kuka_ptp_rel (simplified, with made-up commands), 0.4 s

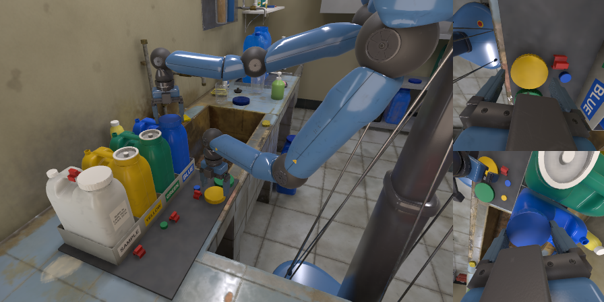R joints -17 64 33 -1 -98 -107, 698 -47 625, 1 0 -100, 82 57 1, 86. L joints -24 17 74 1 -92 104, 488 4 381, 0 0 -100, 99 -17 0, 94. Torso joints 826. Base. Camera 148 698 1039, 33 -78 -53, -93 -38 -1

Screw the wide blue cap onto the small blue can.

R: PTP_REL {A1 -0.27, A2 1.06, A3 0.56, A4 -0.90, A5 -0.22, A6 0.14}
R: GRIP(75.5)
L: PTP_REL {A1 0.00, A2 -0.18, A3 0.32, A4 0.00, A5 -0.09, A6 0.00}
